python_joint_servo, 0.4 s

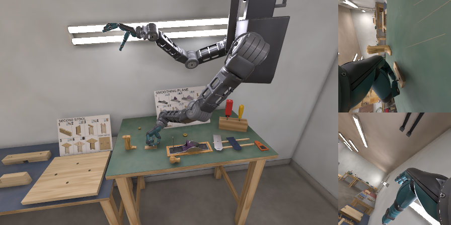R joints 67 -2 -43 78 1 -45 37, 720 127 648, 75 34 -57, 52 24 82, 96, tips 15 -12 123, 21 106 124, 4 106 125, -13 107 122. L joints 30 4 -57 49 -24 -94 55, 503 232 19, -34 71 -62, -91 -42 2, 0, tips 17 -35 106, 19 -54 108, 7 -44 68, -10 -41 61. Torso joints 597. Base. Camera 138 926 680, 29 -83 -47, -95 -30 -5
right.servo_j([1.163, -0.041, -0.752, 1.369, 0.017, -0.783, 0.651])
right.gripper.move(0.096)
right.move_thumb(0.015, -0.012, 0.123)
right.move_index(0.021, 0.106, 0.124)
right.move_middle(0.004, 0.106, 0.125)
right.move_ring(-0.013, 0.107, 0.122)
left.servo_j([0.529, 0.067, -0.992, 0.847, -0.428, -1.647, 0.965])
left.gripper.move(0.000)
left.move_thumb(0.017, -0.035, 0.106)
left.move_index(0.019, -0.054, 0.108)
left.move_middle(0.007, -0.044, 0.068)
left.move_ring(-0.010, -0.041, 0.061)
torso.move(0.597)
base.move(0.000, 0.000, 0.000)

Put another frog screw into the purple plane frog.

left.servo_j([0.539, 0.057, -0.990, 0.826, -0.427, -1.639, 0.966])
left.move_thumb(0.018, -0.037, 0.106)
left.move_index(0.019, -0.051, 0.107)
left.move_middle(0.007, -0.043, 0.069)
